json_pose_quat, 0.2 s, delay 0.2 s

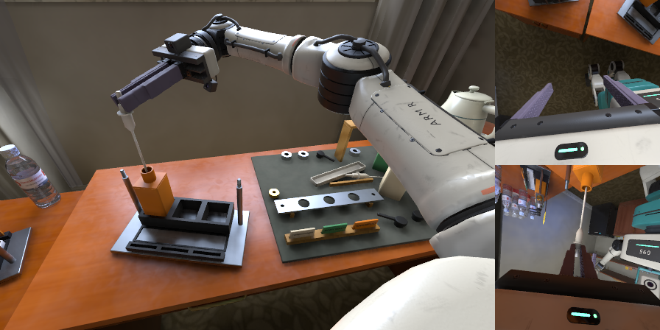R 542 -74 301, -32 91 -26, -94 -33 0, 12. L 280 301 366, 0 0 -100, 0 -100 0, 128. Base. Head -34 37. Camera 142 -49 432, 66 -44 -61, -56 -83 0
{"right": {"position": [0.542, -0.074, 0.301], "rotation": [0.353, -0.648, 0.458, 0.496], "gripper": 0.012}, "left": {"position": [0.280, 0.301, 0.366], "rotation": [0.001, 1.000, 0.001, 0.001], "gripper": 0.128}, "base": [0.000, 0.000, 0.000], "head": [-0.593, 0.652]}

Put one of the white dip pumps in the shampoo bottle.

{"right": {"position": [0.543, -0.074, 0.247], "rotation": [0.352, -0.646, 0.458, 0.499], "gripper": 0.000}, "head": [-0.592, 0.652]}
